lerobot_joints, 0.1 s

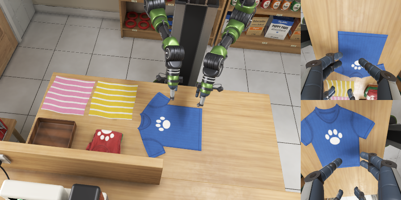R joints -22 -11 104 -13 -54 -150, 440 -83 188, 0 11 -99, -100 3 0, 43, tips 0 -30 145, 12 30 146, -12 30 147. L joints -25 -6 99 -13 -54 -151, 465 53 188, 1 -10 -99, 100 -3 1, 39, tips 0 27 145, 12 -28 146, -12 -29 146. Torso joints 845. Base. Camera 1281 -150 1356, -56 -3 -83, -11 99 4
{"right_j1.pos": -22.1, "right_j2.pos": -10.9, "right_j3.pos": 103.7, "right_j4.pos": -13.1, "right_j5.pos": -54.1, "right_j6.pos": -150.2, "right_grip.pos": 34, "right_thumb_x.pos": 0.0, "right_thumb_y.pos": -30.1, "right_thumb_z.pos": 145.2, "right_index_x.pos": 11.5, "right_index_y.pos": 30.2, "right_index_z.pos": 146.5, "right_middle_x.pos": -11.5, "right_middle_y.pos": 29.6, "right_middle_z.pos": 146.8, "left_j1.pos": -24.6, "left_j2.pos": -5.9, "left_j3.pos": 98.9, "left_j4.pos": -13.0, "left_j5.pos": -53.8, "left_j6.pos": -150.9, "left_grip.pos": 31, "left_thumb_x.pos": 0.0, "left_thumb_y.pos": 27.3, "left_thumb_z.pos": 144.7, "left_index_x.pos": 11.5, "left_index_y.pos": -27.7, "left_index_z.pos": 146.1, "left_middle_x.pos": -11.5, "left_middle_y.pos": -29.1, "left_middle_z.pos": 146.1, "t1.pos": 845.2, "forward.pos": 0.0, "left.pos": 0.0, "turn_left.pos": 0.0}

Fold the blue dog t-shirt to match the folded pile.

{"right_j1.pos": -22.6, "right_j2.pos": -15.8, "right_j3.pos": 101.9, "right_j4.pos": -16.5, "right_j5.pos": -48.7, "right_j6.pos": -148.3, "right_grip.pos": 31, "right_thumb_x.pos": 0.0, "right_thumb_y.pos": -27.7, "right_thumb_z.pos": 144.9, "right_index_x.pos": 11.5, "right_index_y.pos": 27.6, "right_index_z.pos": 145.9, "right_middle_x.pos": -11.5, "right_middle_y.pos": 27.9, "right_middle_z.pos": 146.4, "left_j1.pos": -26.3, "left_j2.pos": -7.7, "left_j3.pos": 94.7, "left_j4.pos": -17.5, "left_j5.pos": -49.9, "left_j6.pos": -146.6, "left_grip.pos": 29, "left_thumb_x.pos": 0.0, "left_thumb_y.pos": 26.3, "left_thumb_z.pos": 145.3, "left_index_x.pos": 11.5, "left_index_y.pos": -26.0, "left_index_z.pos": 146.6, "left_middle_x.pos": -11.5, "left_middle_y.pos": -27.4, "left_middle_z.pos": 146.5, "t1.pos": 845.3, "forward.pos": 0.0, "left.pos": 0.1, "turn_left.pos": 0.0}
